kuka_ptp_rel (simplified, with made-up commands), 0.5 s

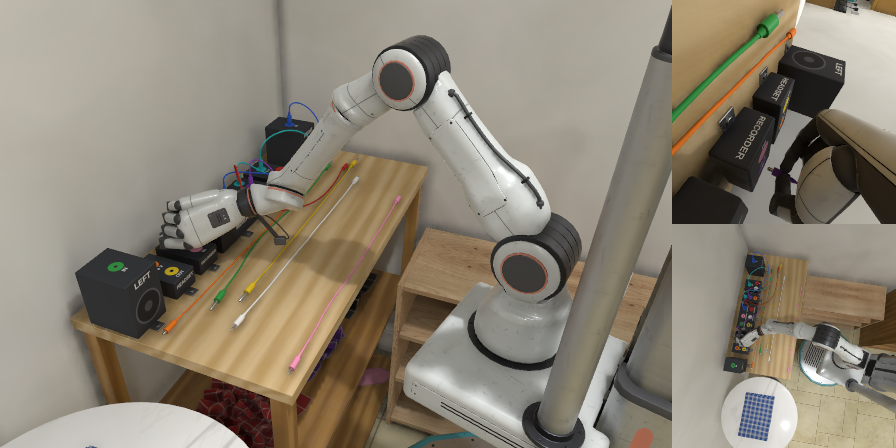R joints -2 38 105 -40 -56 -32, 812 166 921, 93 4 -36, -5 100 0, 0, tips 25 53 154, 26 78 157, 9 64 88, -15 61 79, -31 60 72. Torso joints 503. Base. Camera -112 773 1620, 50 -67 -55, -80 -60 1

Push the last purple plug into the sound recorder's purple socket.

PTP_REL {A1 -0.02, A2 1.27, A3 -0.12, A4 1.09, A5 -0.79, A6 -1.02}
GRIP(0.5)
